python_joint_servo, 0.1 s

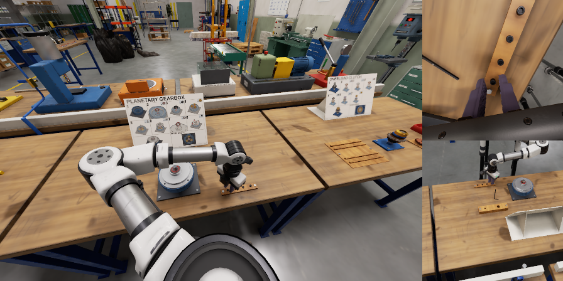R joints -65 94 97 136 92 82 -33, 574 -15 36, -1 -1 -100, -61 -79 1, 21. Torso joints 689. Base. Camera 252 13 606, 72 12 -68, 16 -99 0
arm.servo_j([-1.135, 1.638, 1.693, 2.368, 1.604, 1.433, -0.573])
arm.gripper.move(0.021)
torso.move(0.689)
base.move(0.000, 0.000, 0.000)

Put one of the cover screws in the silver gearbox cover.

arm.servo_j([-1.129, 1.625, 1.723, 2.362, 1.635, 1.420, -0.576])
arm.gripper.move(0.000)
